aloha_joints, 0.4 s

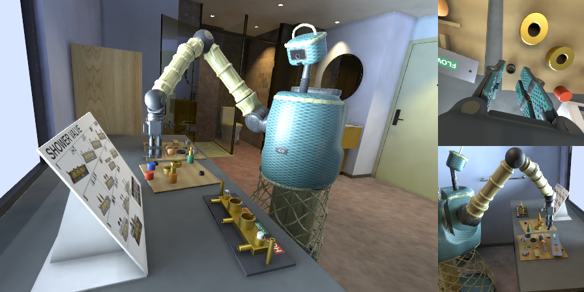R joints 154 31 4 113 -41 -48 53, 655 -384 66, -1 0 -100, 55 84 0, 33. Torso joints 498. Base. Camera 1194 411 364, -75 -61 -25, -65 76 9
[2.688, 0.545, 0.066, 1.969, -0.721, -0.844, 0.924, 0.30, 0.498, 0.000, 0.000, 0.000]

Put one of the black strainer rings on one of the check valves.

[2.685, 0.541, 0.065, 1.970, -0.722, -0.837, 0.927, 0.30, 0.498, 0.000, 0.000, 0.000]
